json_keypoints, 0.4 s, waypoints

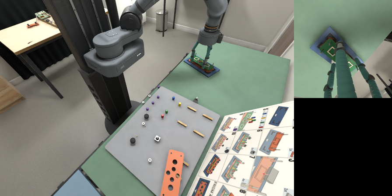R 423 385 40, 1 0 -100, -30 -95 0, 89. Base. Camera 605 -362 572, -41 47 -78, 79 61 -5
{"arm": {"points": [422.0, 385.1, 160.1, 439.8, 437.0, 40.3, 406.6, 333.2, 40.0]}, "base": [0.0, 0.0, 0.000]}

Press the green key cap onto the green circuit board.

{"arm": {"points": [424.2, 351.7, 191.8, 441.5, 403.4, 71.8, 408.0, 299.7, 71.7]}, "base": [0.0, 0.2, 0.000]}
